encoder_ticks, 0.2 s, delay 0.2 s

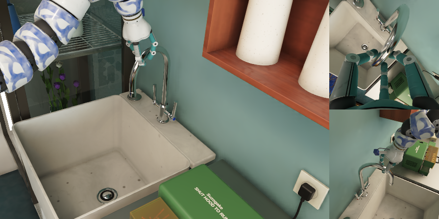R joints -28 23 -6 17 -6 -39 84, 822 300 1198, 28 20 -94, 65 -76 3, 28, tips 0 -25 148, 14 10 148, -21 12 147. Torso joints 722. Camera 667 -669 1650, 20 81 -56, 98 -20 7
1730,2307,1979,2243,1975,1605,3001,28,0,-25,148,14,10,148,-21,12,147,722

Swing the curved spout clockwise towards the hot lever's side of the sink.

1712,2309,1965,2238,1965,1610,3271,10,0,-24,147,4,2,147,-21,11,147,722
